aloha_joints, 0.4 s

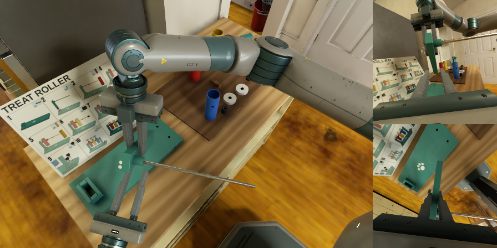R joints 91 0 -71 66 -82 96 128, 625 147 1105, -15 28 -95, -86 -50 -1, 19. L joints 10 35 -6 112 -67 43 -63, 605 181 1032, 50 -86 13, -86 -51 -1, 35. Torso joints 716. Base. Camera 358 244 1623, 37 -40 -84, -73 -68 0
[0.177, 0.611, -0.106, 1.951, -1.165, 0.743, -1.103, 0.28, 1.596, -0.006, -1.235, 1.153, -1.431, 1.684, 2.240, 0.15, 0.716, 0.000, 0.000, 0.000]

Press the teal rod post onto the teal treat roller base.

[0.282, 0.590, -0.213, 1.950, -1.268, 0.674, -0.996, 0.28, 1.597, -0.006, -1.235, 1.153, -1.430, 1.685, 2.240, 0.00, 0.716, 0.000, 0.000, 0.000]
